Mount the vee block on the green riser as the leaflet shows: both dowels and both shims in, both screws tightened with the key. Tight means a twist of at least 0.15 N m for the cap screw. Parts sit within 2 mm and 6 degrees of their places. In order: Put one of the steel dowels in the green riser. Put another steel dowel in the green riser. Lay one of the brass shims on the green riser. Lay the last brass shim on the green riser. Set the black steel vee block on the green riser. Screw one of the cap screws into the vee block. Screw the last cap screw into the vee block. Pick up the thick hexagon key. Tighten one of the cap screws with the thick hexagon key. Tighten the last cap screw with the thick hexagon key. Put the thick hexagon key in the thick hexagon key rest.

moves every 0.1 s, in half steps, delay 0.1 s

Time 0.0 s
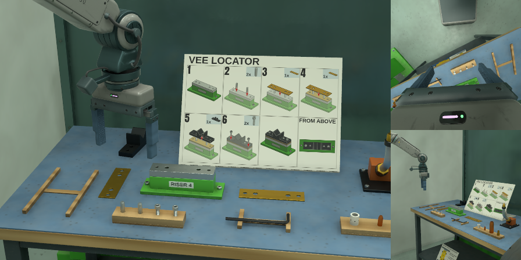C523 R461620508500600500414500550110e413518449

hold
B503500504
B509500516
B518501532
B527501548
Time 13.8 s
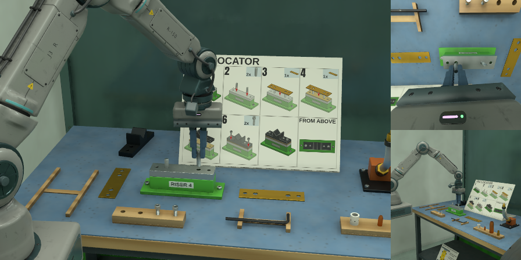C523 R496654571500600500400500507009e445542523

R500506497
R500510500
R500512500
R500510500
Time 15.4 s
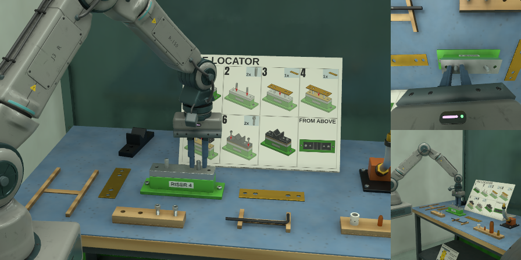C523 R496661571500600500400500507019e447545525

hold
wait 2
R499476499
R501450499500496500500
R518426498500480500500
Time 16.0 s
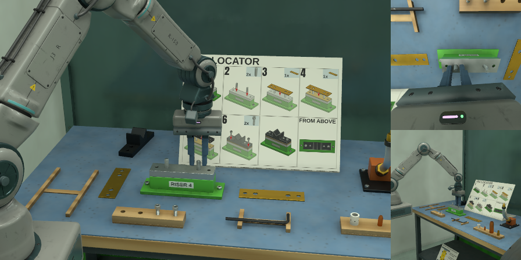C523 R496657571500600500400500506019e446544525

R539418495500460500536e501480472
R562430491500436500500
R577454489499418501500
R589480488499412501500
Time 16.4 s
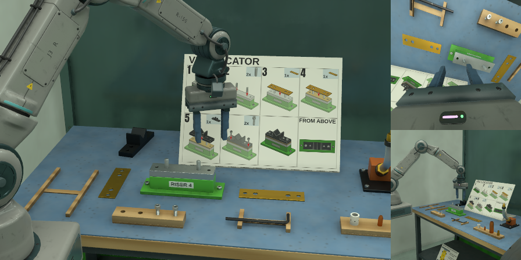C523 R508641569500600500408500461055e450541517

R589502488500410500500
R587522490500410500500
R586542488500412500500
R579566490500424500500
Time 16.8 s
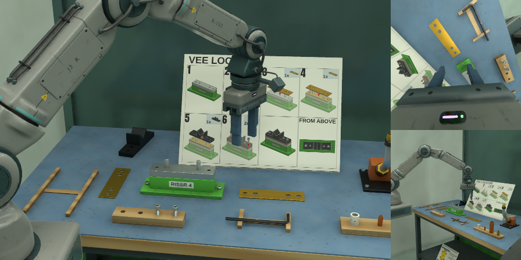C523 R527645567500600499452499412055e466552515

R565582491501438499500
R545588495501456499500
R531584496501474499500
R517566499501488499500
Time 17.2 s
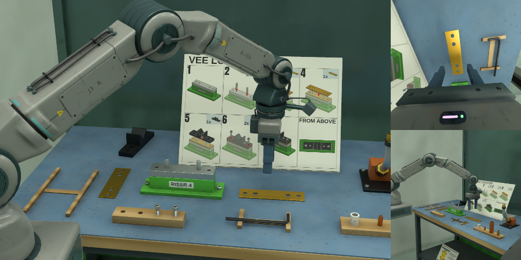C523 R538660565500600500484500401055e475564515

R507544498
R501520499
R499506499500500500500
R500500500
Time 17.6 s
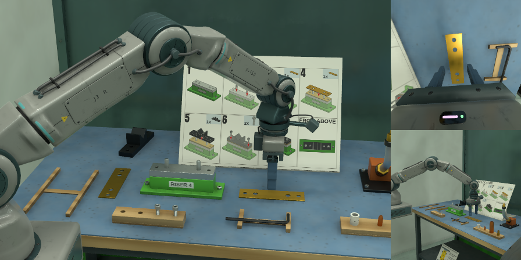C523 R540669565500600500487500401055e478570516

hold
R500504500
R500524500
R501544499
R501542499
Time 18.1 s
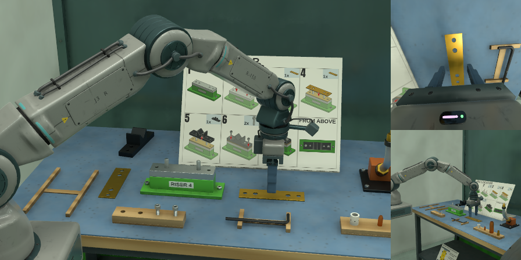C523 R540674565500600500487500401055e480573516

R501528499
R500512500
hold
R500500500500500500460
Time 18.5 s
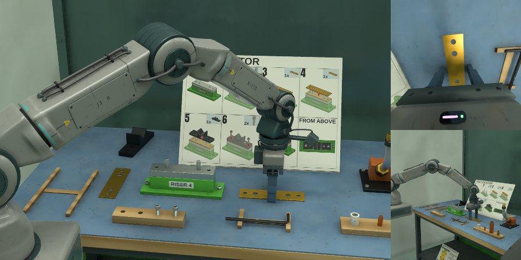C523 R540677565500600500487500401055e480575517

R500500500500500500460
R500500500500500500460
R500500500500500500490
R500500500500500500490
R500500500500500500490
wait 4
R500486500
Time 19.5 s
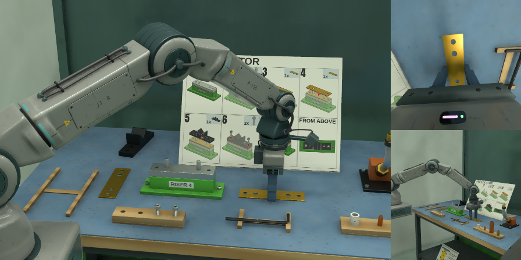C523 R540677565500600500487500401042e480575517

R497466500
R487436502
R475412504
R449408508
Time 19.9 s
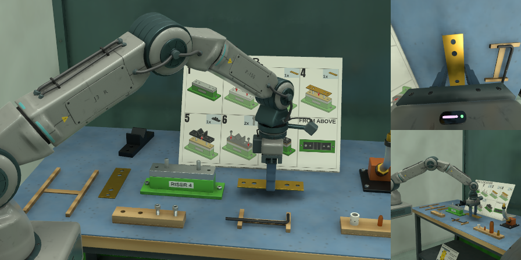C523 R537665565500600500487500401042e477566515

R424418513500502500500
R404438514
R393456517
R388472517499502501500
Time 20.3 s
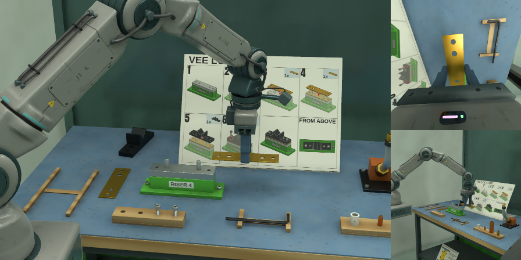C523 R518651568501600501486501401042e464549513

R388482517
R390494517
R397502515
R420510511e458480511
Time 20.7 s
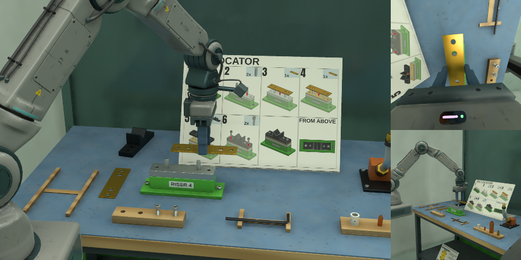C523 R496649571500600500485500401042e454541513

R444516509
R472522504
R492522500
R500514500
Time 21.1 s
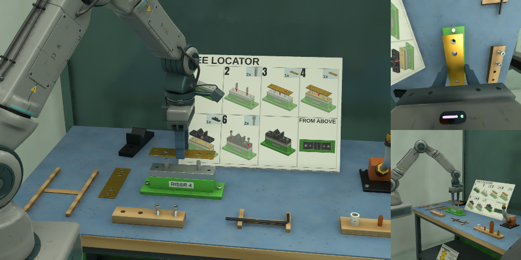C523 R486654572500600500485500401042e448539516

R500504500
hold
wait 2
R500500500
R500504500
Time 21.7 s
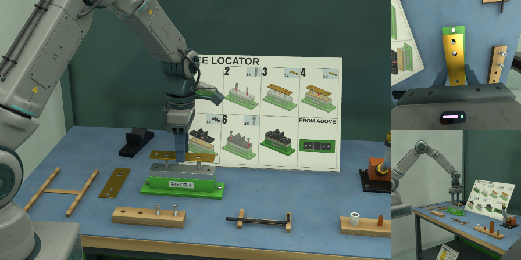C523 R486655572500600500485500401042e449540516

R500508500
R500508500
R500508500
R500510500
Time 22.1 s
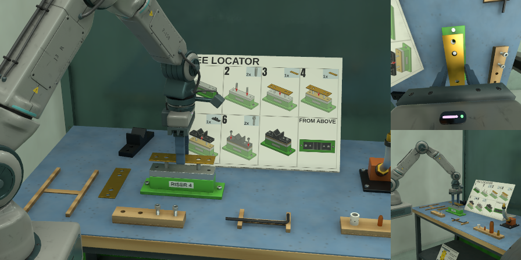C523 R486657573500600500485500401042e449541517

R500510500
R499510499
R499508499
R500508500
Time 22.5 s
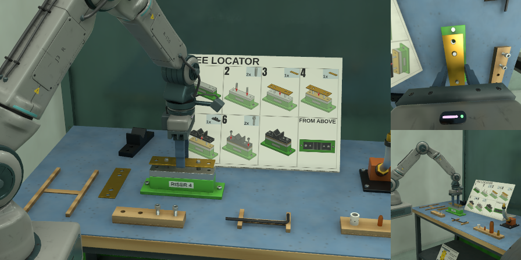C523 R486659572500600500485500401042e450542518

R501510499
R501510499
R500508500
R500508500
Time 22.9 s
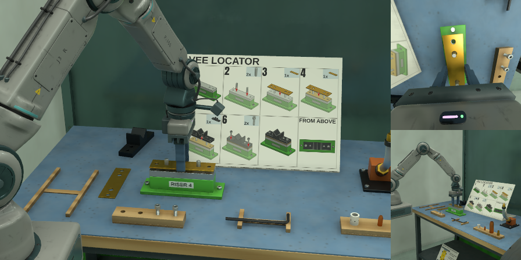C523 R486661572500600500485500401042e451542518

R500508500
R500508500
hold
R500500500
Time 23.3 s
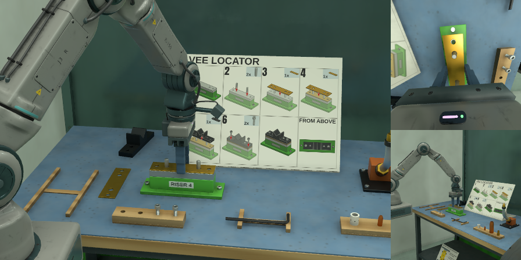C523 R486662572500600500485500401042e451543519

hold
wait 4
R500500500500500500514
hold
hold
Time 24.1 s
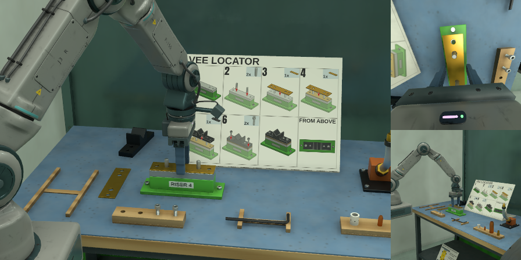C523 R486662572500600500485500401056e451543519

hold
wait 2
R500480500
R496462502500504500500
R480462504500522500500
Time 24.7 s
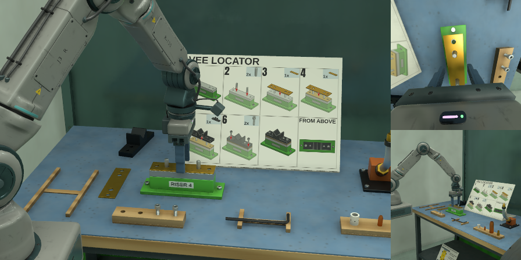C523 R486660573500600500485500401056e451542518

R462472509500542500500
R437482516500568500500
R420488520500588500500
R412496523500596500500
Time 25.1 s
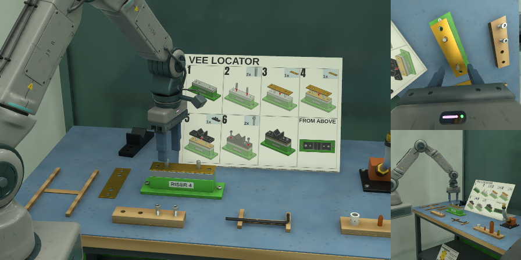C523 R473654575500600500440500420056e439537520

R411504522500600500500
R408516522500600500500
R411526522500596500500
R420542520500582500500
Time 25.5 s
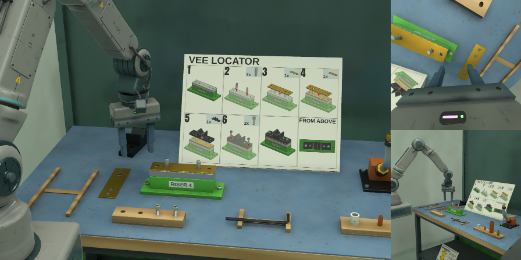C523 R453657580500600500402500482056e424536526

R434550516500564500500
R458548511500540500500
R479540505500518500500
R492524500
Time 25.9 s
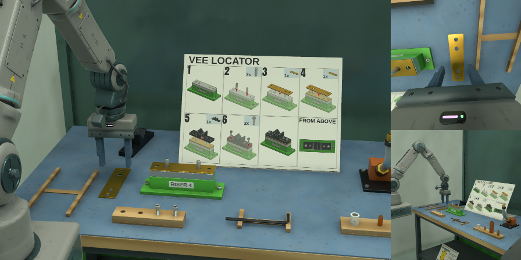C523 R443667582500600500401500515056e418540533

hold
hold
hold
R500528500
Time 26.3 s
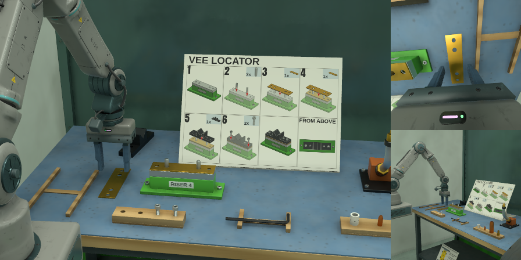C523 R443668582500600500401500515056e418541534

R500552500
R501548501
R500528500
R499512499
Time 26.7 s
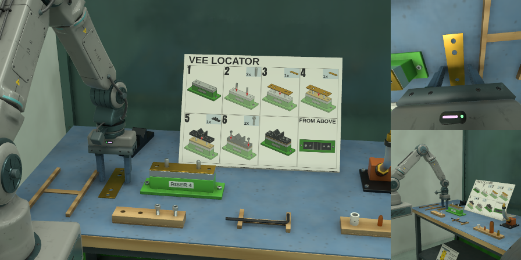C523 R443677583500600500401500515056e420545538

hold
hold
R500502500500500500460
R500502500500500500460
R503502500500500500460
